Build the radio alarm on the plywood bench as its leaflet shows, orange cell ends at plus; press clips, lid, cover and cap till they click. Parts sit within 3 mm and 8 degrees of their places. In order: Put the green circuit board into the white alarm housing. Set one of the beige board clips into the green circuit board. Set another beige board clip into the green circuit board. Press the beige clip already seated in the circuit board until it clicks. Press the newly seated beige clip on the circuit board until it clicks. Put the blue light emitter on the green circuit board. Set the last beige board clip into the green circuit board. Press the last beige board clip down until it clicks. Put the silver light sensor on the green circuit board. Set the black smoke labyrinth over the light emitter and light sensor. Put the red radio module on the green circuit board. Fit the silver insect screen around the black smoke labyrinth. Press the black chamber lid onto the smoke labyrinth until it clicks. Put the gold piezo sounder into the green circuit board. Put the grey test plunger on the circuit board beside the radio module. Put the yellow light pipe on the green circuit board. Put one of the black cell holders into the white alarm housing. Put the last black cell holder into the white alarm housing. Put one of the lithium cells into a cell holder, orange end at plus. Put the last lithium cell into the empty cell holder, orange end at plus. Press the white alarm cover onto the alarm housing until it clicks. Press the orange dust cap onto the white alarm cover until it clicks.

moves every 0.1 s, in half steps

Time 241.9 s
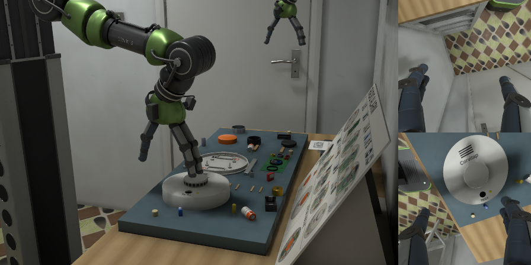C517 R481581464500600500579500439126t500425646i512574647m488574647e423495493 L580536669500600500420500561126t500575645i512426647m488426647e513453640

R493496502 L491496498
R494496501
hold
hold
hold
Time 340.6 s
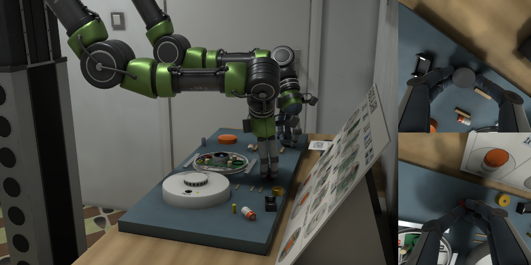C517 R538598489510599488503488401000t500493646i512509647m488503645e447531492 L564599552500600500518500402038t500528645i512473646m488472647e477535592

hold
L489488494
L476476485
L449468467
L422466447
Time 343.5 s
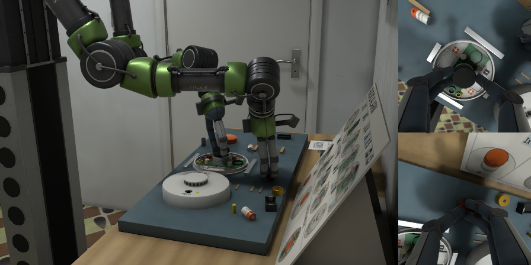C517 R538598489510599488503488401000t500493646i512509647m488503645e447531491 L511591516517598504517501402038t500528645i512473646m488472647e442545596

L494502501500500503500
L494502501498500509500
L497502500498500513500
L502502501497500518500
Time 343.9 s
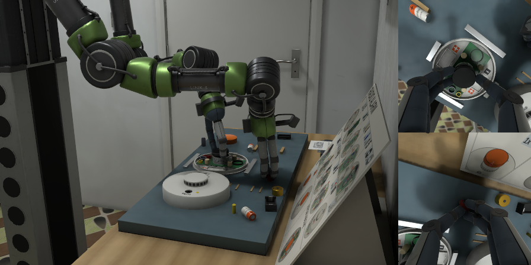C517 R538598489510599488503488401000t500493646i512509647m488503645e447531492 L511592516514599504517501402038t500528645i512473646m488472647e442545595

L504502501495500521500
L506502502496500522500
hold
L502500501498500509500
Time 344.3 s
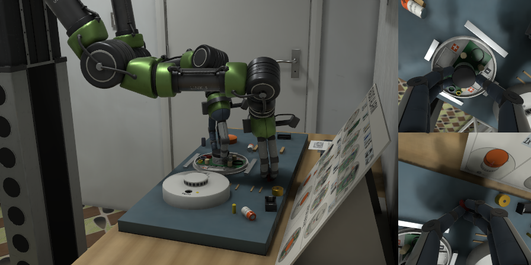C517 R538598489510599488503488401000t500493646i512509647m488503645e447531492 L511592516504600502517501402038t500528645i512473646m488472647e445544593

hold
hold
hold
L499504502t500491498i500508498m500509498
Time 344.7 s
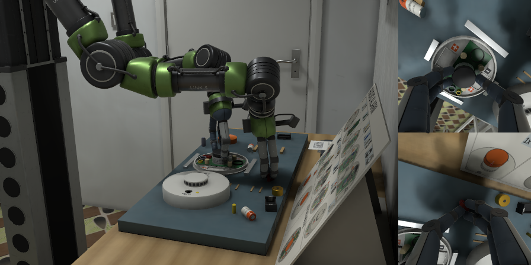C517 R538598489510599488503488401000t500493646i512509647m488503645e447531492 L512593516502600502517501402038t500528645i512473646m488472647e446544593

L499508502t500482495i500515496m500516496
L499514502t500472489i500522493m500523493
L497516500t500471488i500523492m500524492
L497520500m500525492
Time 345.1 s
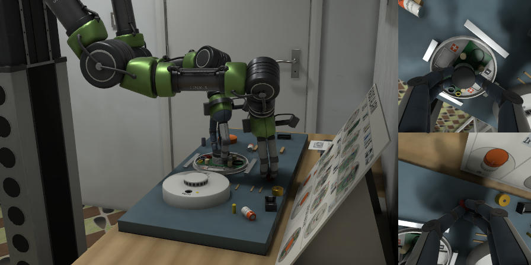C517 R538598489510599488503488401000t500493646i512509647m488503645e447531492 L512594516502600501517501402035t500526644i512474646m488473646e446544593

L496522502
L498520503t500473489
Lt500472489m500524492
hold
hold
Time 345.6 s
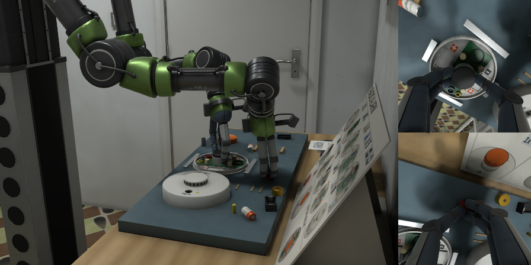C517 R538598489511599488503488401000t500493646i512509647m488503645e448531491 L512594516502600501517501402035t500526644i512474646m488473646e446544593

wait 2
L496514505
L496510505
L498506503
L498502503t500479492i500517495m500519495
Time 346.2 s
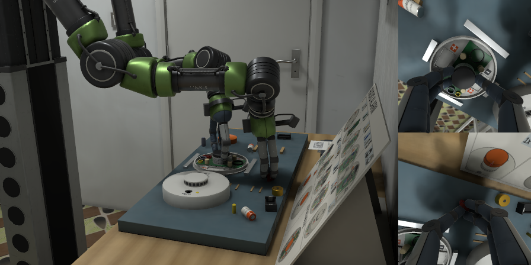C517 R538598489510599488503488401000t500493646i512509647m488503645e448531491 L512594516502600502517501402035t500526644i512474646m488473646e446544593

Lt500493498i500506499m500507499
Lt500501500i500499500m500499500
L496502502t500502500i500498500m500498500
Lt500502500i500498500m500497500
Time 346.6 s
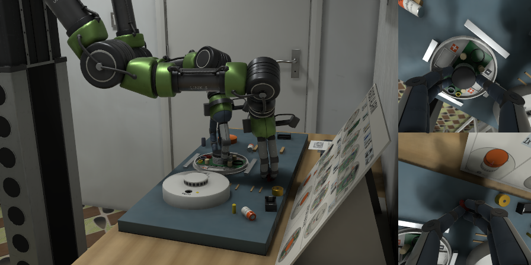C517 R538598489510599488503488401000t500493646i512509647m488503645e448531491 L512594516502600502517501402040t500529644i512472646m488471646e446544593

hold
L497496500i500499500m500499500
L499482502
R496496502 L496466505500502500500t500498501i500503500m500504500
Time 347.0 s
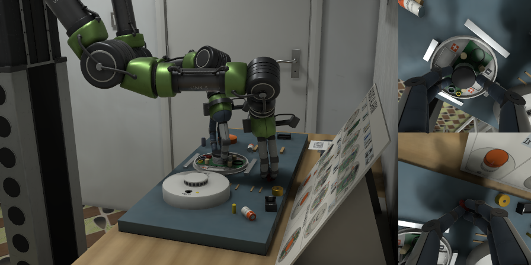C517 R538598489510599488503488401000t500493646i512509647m488503645e447531492 L512593516502600502517501402042t500529644i512471646m488469646e445544593

R492486507500504500500 L493458520500504500500t500490501i500511500m500511500
R486474515500510500500 L485460541499508502500t500490501m500511500
R471460533500526500500 L476464572499514502500t500496500i500503500m500504500
R452450551500542500500 L467468598499520502500t500490497i500508498m500509498
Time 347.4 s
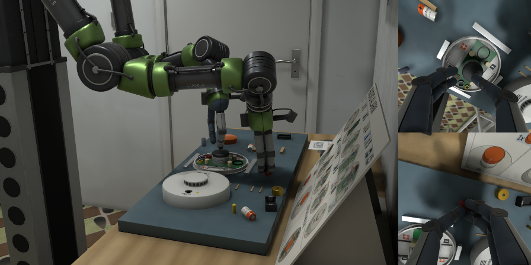C517 R536594491509599488496488401000t500493646i512509647m488503645e445533493 L510587523502600501513501401025t500521645i512479646m488479646e443545596

R433446570500556500500 L461472616499524502500t500497500i500502500m500503500
R421444583500566500500 L457476625499524502500i500503501m500504501
R415448591502572501500 L458480628500526503500t500495498i500504499m500504499
R413454595502576501500 L456484629502526501500t500482492i500514495m500514495
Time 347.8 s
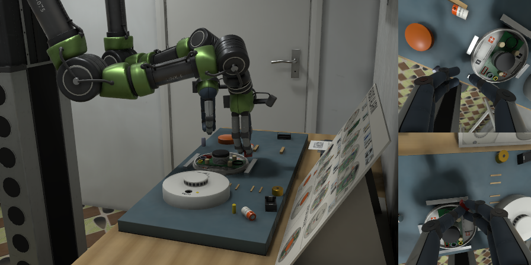C517 R524586503504599485463488408000t500493646i512509647m488503645e431539498 L503583542501600500500500400012t500514644i512485645m488485646e433546604

R411464596502580501500 L459490629502526501500t500497499i500502499m500503499
R410474598502580501500 L461494623502524501500t500507503i500496502m500496502
R410494598502580501500 L465500604500522503500
R414514593503576500500 L470506580500516503500t500507503
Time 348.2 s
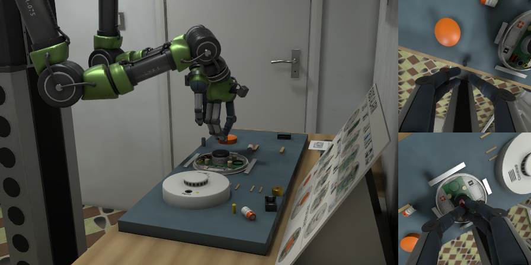C517 R512582516498599485432487428000t500493646i512509647m488503645e417543502 L498582558501600500488500401013t500515644i512485646m488485646e422545609

R430540575503562500500 L480506550
R448556554503546500500 L490504527502506501500
R467558531 L496502509
R482548517502514501500
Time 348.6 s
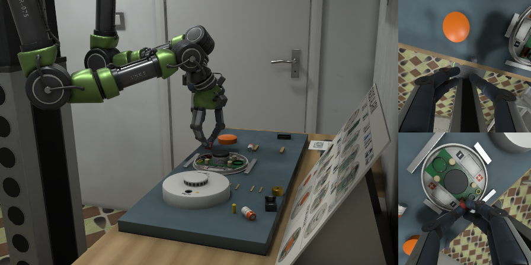C517 R503590527494599487414488450000t500493646i512509647m488503645e409545503 L496583564500600500484500401017t500518646i512483646m488484647e419544609

R490530507
R496514502
hold
hold
hold
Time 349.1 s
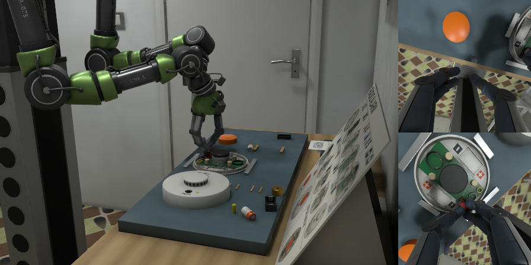C517 R502593527493599487413488452000t500493646i512509647m488503645e408545503 L496583564500600500483500401017t500518646i512483646m488484647e419544609

hold
R497498498508500499500
R498498496518500499500
R496498492527502500500
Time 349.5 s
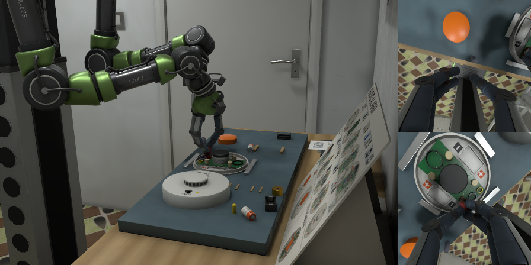C517 R502593527493599492413490451000t500493646i512509647m488503645e407545502 L496583564499600500483500401017t500518646i512483646m488483647e419544609

R497500490533502499500
R497500490530502500500
R498500493524500501500
R498500496
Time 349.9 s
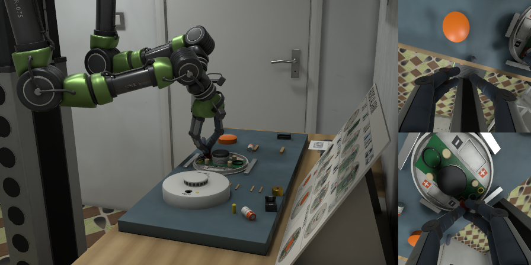C517 R502593526493599508413498451000t500493646i512509647m488503645e405545501 L496583564499600500483500401017t500518646i512483646m488483647e419544609

R498502499
R498502499
R500502497
R501502496
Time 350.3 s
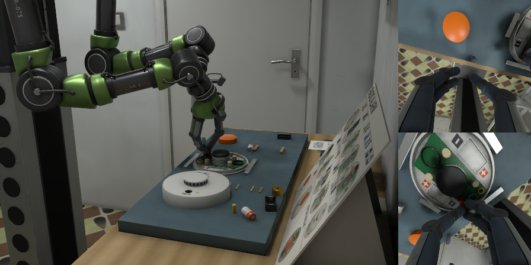C517 R502593526493599510413498451000t500493646i512509647m488503645e405545501 L496583564499600500483500401017t500518646i512483646m488483647e419544609

R501500496498500499500
R500500497490500497500
R499502502480500497500
R497504508471500496500
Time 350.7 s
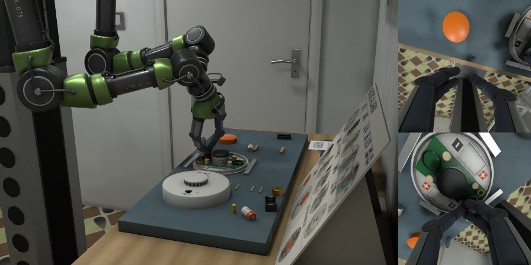C517 R502594525493600504413496451000t500493646i512509647m488503645e405545501 L496583564499600500483500401017t500518646i512483646m488483647e419544609

R497504510468500496500
R497504510475500497500
R497502508484500498500
hold
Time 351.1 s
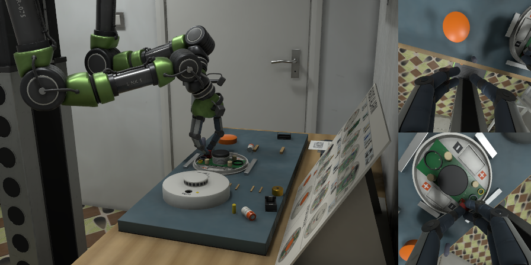C517 R502595527495599491413491452000t500493646i512509647m488503645e406545502 L496583564499600500483500401017t500518646i512483646m488483647e419544609

hold
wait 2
R497502500
R497504500t500504498i500494497
Rt500501499i500498499m500499500
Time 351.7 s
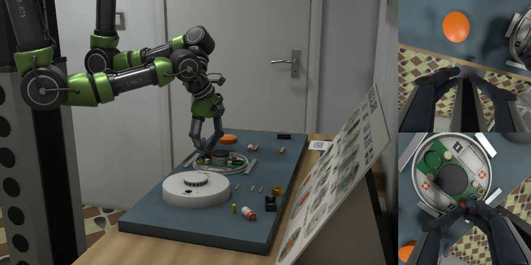C517 R502595527495599490413491452000t500493646i512509647m488503645e406545502 L496583564499600500483500401017t500518646i512483646m488483647e419544609

Rt500499500i500501500m500501500
Rt500498500i500502500m500503500
Rt500497500i500503500m500504500
Rt500496500i500504500m500505500
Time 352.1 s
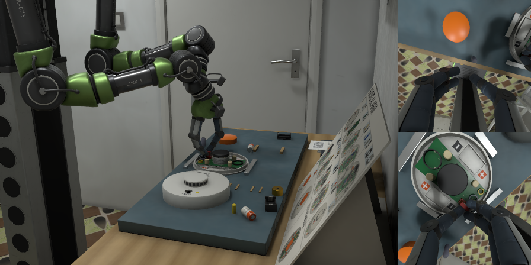C517 R502595527495599490413491452001t500491646i512511647m488505645e406545502 L496583564499600500483500401017t500518646i512483646m488483647e419544609

Rt500493500i500505500m500507501
Rt500495500i500502500m500506501
Rm500505501
hold
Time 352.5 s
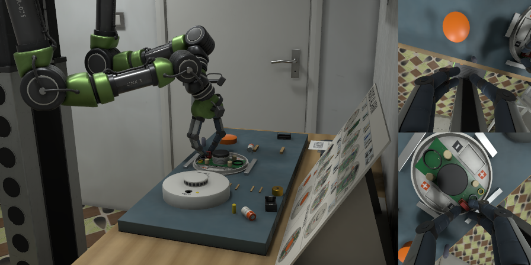C517 R502595527495599490413491452012t500485646i512515647m488513646e406545502 L496583564499600500483500401017t500518646i512483646m488483647e419544609

R498496499 L500502497501502498500
R501478496 L504514485506512492500
R507458488500498500500 L507528470512524487500
R522446464503492500500 L507542463514530485500
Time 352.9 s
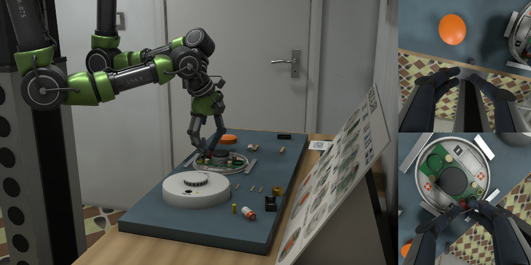C517 R503592526495599490413491451012t500484646i512515647m488513646e406545502 L497586562503600503477504403017t500518646i512483646m488483647e420544609

R542446437504484501500 L508546466512528487500
R559460410503476502500 L505536476509520492500
R573474392503472502500t500496500i500504500m500505501
R577488383503468502500t500491500i500509500m500510501
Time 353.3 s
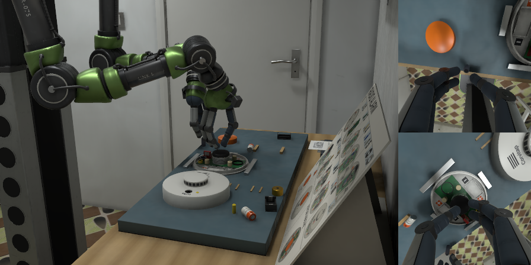C517 R512586513495600492420491441016t500482646i512516647m488516647e414544501 L498591558508599508467510406017t500518646i512483646m488483647e423545609

R579498380504468501500
R582506379504468501500m500506500 L497500500
R582512379504468501500
R582518379503468502500
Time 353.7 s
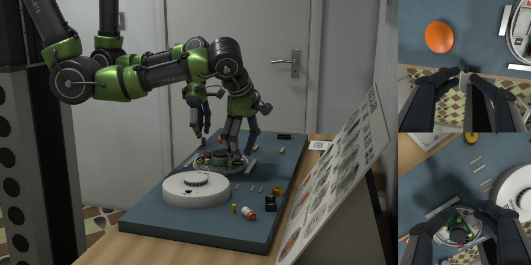C517 R525587494495600493431492428030t500476646i512523647m488523647e428541497 L498592558509599508467510406017t500518646i512483646m488483647e423545610

R579522380503468502500
R578526381503468502500
R575528386503470502500
R564530403503474502500
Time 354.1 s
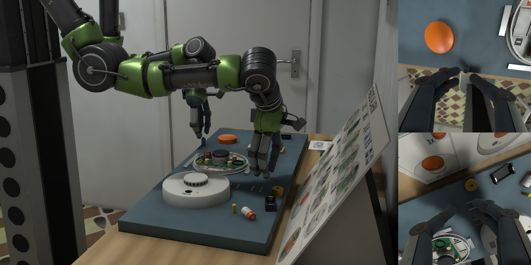C517 R537592476494600494444492417031t500475646i512523647m488523647e444532488 L498592558509599508467510406017t500518646i512483646m488483647e423545610

R550526425502480501500
R529518454
hold
hold
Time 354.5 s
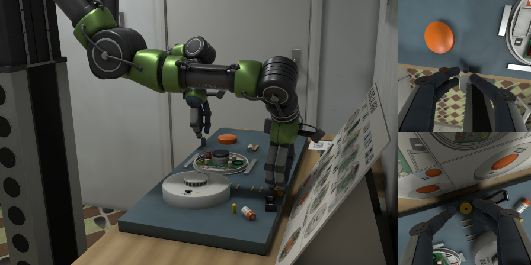C517 R542595469494600495450492414031t500475646i512523647m488523647e455524482 L498592558509599508467510406017t500518646i512483646m488483647e423545610

R500500497
hold
hold
hold
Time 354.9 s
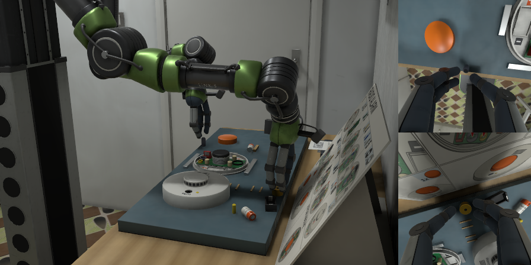C517 R542595468494600495450492414031t500475646i512523647m488523647e455524482 L498592558509599508467510406017t500518646i512483646m488483647e423545610

R497506500 L500512500
R496512499 L500522500
R496518499 L500532500
R497518498 L500532500
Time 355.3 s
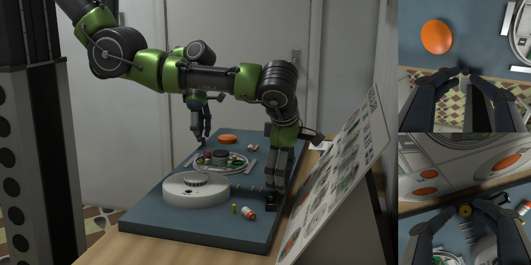C517 R542597468494600494450492414031t500475646i512523647m488523647e455524482 L499595558509599508467510406017t500518646i512483646m488483647e423545610

L497524500
hold
L497504500
Rt500505500i500495500m500495500 Lt500496500i500503500m500504500
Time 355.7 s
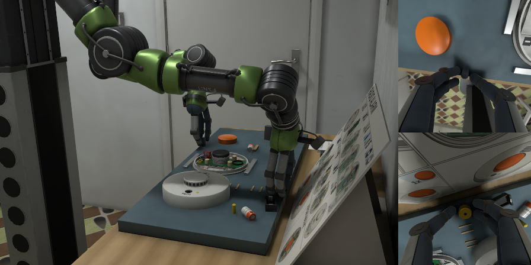C517 R542598468494600495450492414031t500476646i512523647m488523647e456523481 L498597558509599508467510406017t500518646i512483646m488484647e422545610

Rt500506500i500494500m500494500 Lt500495500i500504500m500505500
Rt500506500i500494500 Lt500495500i500504500m500505500
Rt500506500i500494500m500494500 Lt500495500i500504500m500505500
Rt500502499i500499499m500498499 Lt500495500i500504500m500505500
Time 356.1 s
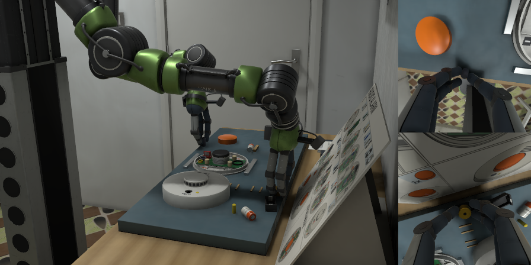C517 R542598468494600495450492414019t500482646i512516647m488518647e456523481 L498597558509599508467510406007t500512646i512487647m488489647e422545610

Rt500505498i500497499m500496498 Lt500499500i500499500m500505500
Rt500507497i500497498m500494497 Lm500505500
Rt500506498 Lt500497498i500503499m500501499
Ri500497499m500492498 Lt500493497i500506498m500502498
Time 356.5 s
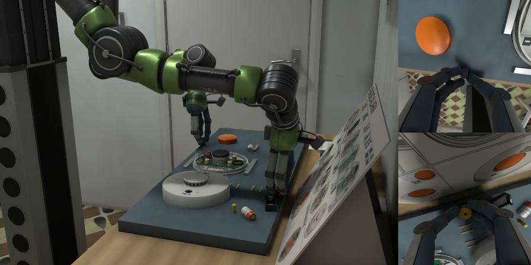C517 R542599468494600495450492414016t500483645i512514645m488519647e456523481 L498597558509599508467510406004t500511645i512486647m488494646e422545610

Lt500492497i500508498m500502498
hold
Lt500495498
Li500509497
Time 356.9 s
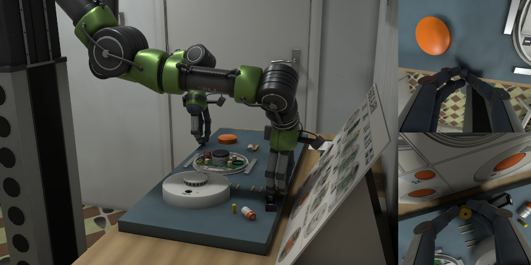C517 R542598468494600495450492414015t500483645i512512645m488519647e456523481 L498597558509599508467510406001t500509645i512486647m488495645e422545610

hold
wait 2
R494488511500498500500
R489478522500494500500
R477472551502486501500
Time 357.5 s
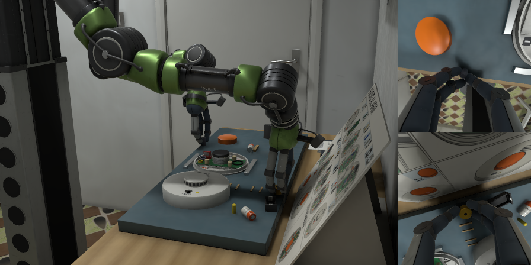C517 R542597469494600494451492413015t500483645i512512645m488519647e455524482 L498597558509599508467510406001t500509645i512486647m488495645e422545610

R466472577502480501500
R457476602502474501500
R449480619500470500500
R446484630500466500500
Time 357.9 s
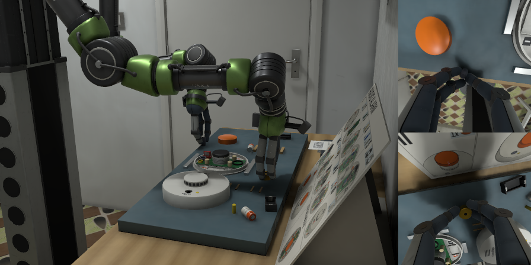C517 R536594482495600494462493408015t500483645i512512645m488519647e448530488 L498597558509599508467510406001t500509645i512486647m488495645e422545610

R445488631500466500500
R446494630502466501500
R448500624502466501500
R455508604502472501500
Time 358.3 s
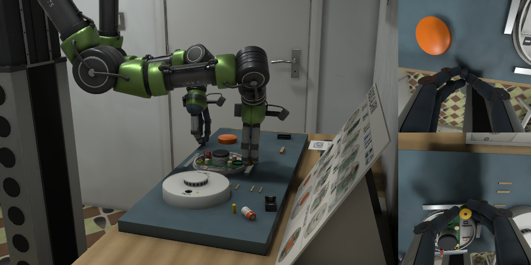C517 R529592502496600493479492403015t500483645i512512645m488519647e441535496 L498597558509599508467510406001t500509645i512486647m488495645e422545610

R466514579502478501500
R476512549 Lt500496499i500510496
R487508525
hold
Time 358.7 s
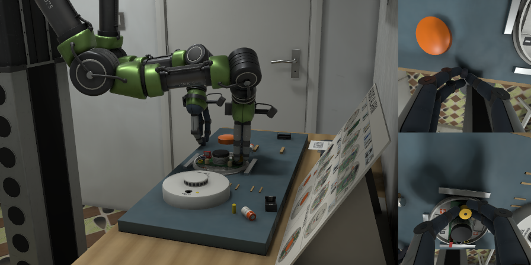C517 R524594512496600493488493401015t500483645i512512645m488519647e438536499 L498597558509599508467510406001t500510645i512487647m488495645e422545610

hold
hold
hold
R499500502497500498500
R499500502495500494500
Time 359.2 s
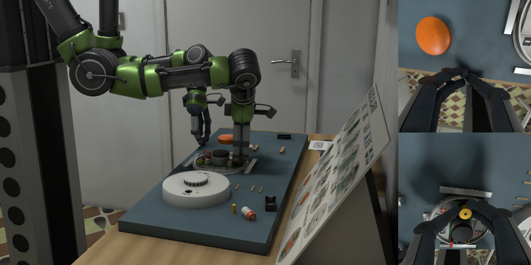C517 R524595512496600493488493401015t500483645i512512645m488519647e438537499 L498597558509599508467510406002t500510645i512487647m488495645e422545610

R499500502493500492500
R498502499493500492500
R498502499
R498504499
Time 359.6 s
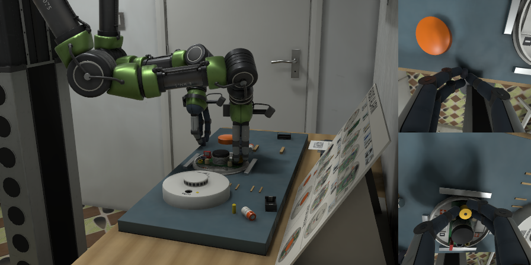C517 R524595512499599490488490401015t500483645i512512645m488519647e436537500 L498597558509599508467510406002t500510645i512487647m488495645e422545610

hold
R497502500498500499500
R496502502
R495502504
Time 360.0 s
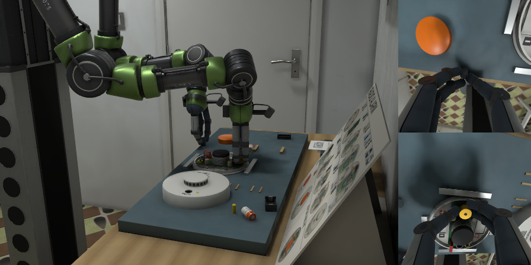C517 R524596513500599489488489401015t500483645i512512645m488519647e436538500 L498597558509599508467510406002t500510645i512487647m488495645e422545610

R493502502
R493500502
R497500500504500505500
R498498499506500512500
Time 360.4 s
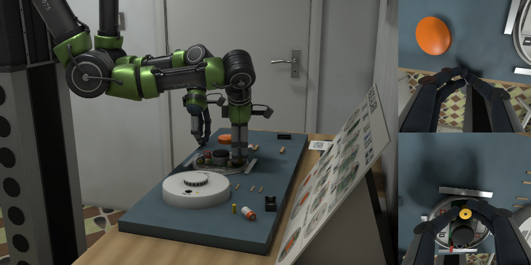C517 R524596513500599489488489401015t500483645i512512645m488519647e435538500 L498597558509599508467510406002t500510645i512487647m488495645e422545610

R502500497510500517500
R505500496509500519500
R504500498506500515500t500504499m500491497
hold
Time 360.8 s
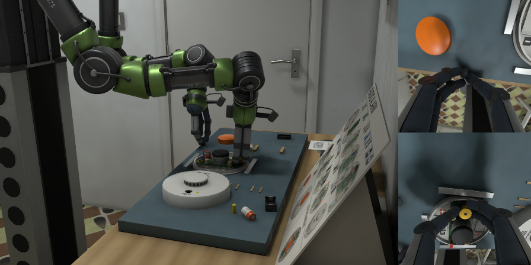C517 R524596513491599493489492401015t500483645i512512645m488519647e441535499 L498597558509599508467510406002t500510645i512487647m488495645e422545610

hold
hold
hold
hold
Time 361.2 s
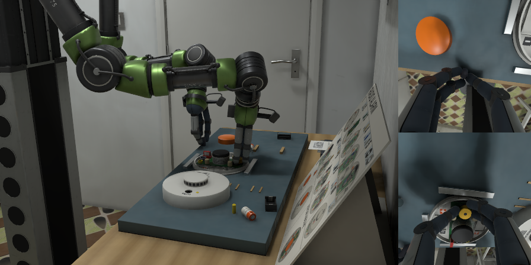C517 R524596513489599494489493401015t500483645i512512645m488518647e442535499 L498597558509599508467510406002t500510645i512487647m488495645e422545610

Rt500503499m500494498
Rt500501499m500498499
Rt500499500i500501500m500501500
Rt500498500i500502500m500502500
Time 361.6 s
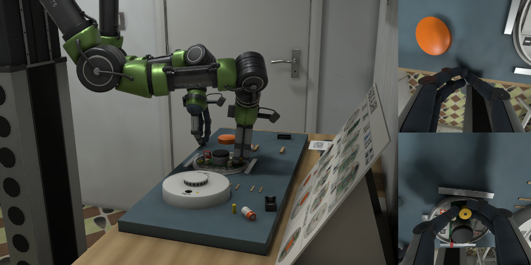C517 R524596513489599494489493401017t500482645i512512645m488520647e442534499 L498597558509599508467510406002t500510645i512487647m488495645e422545610

Rt500497500i500504500m500503500
Rt500497500m500503500
Ri500504501m500501500
Ri500504501
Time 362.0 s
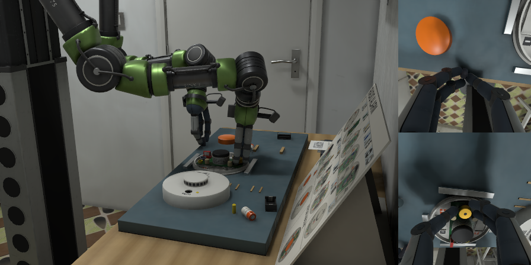C517 R524596513489599494489493401024t500479645i512516645m488522647e442534499 L498597558509599508467510406002t500510645i512487647m488495645e422545610

R498496499t500499500i500504501m500499500 L498498499
R497480498i500504501 L499486492
R496464495t500504500i500498501m500495500 L499474482500504497500
R493458475500502497500t500503499i500499500m500498499 L498462456500510497500
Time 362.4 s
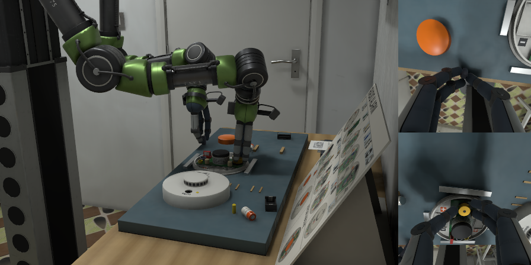C517 R524593512489599494489493401022t500480645i512519647m488520647e442535499 L499595557509599508466510407002t500510645i512487647m488495645e423545610

R488460449499504494500t500506498i500496499m500495498 L498454429500518497500
R483472415498506493500t500501500i500499500m500499500 L497452400501524498500
R478480389496508492500t500503500i500498500m500497500 L495454382500528500500
R476490371496508489500t500500501i500500501m500499501 L496462370500530500500
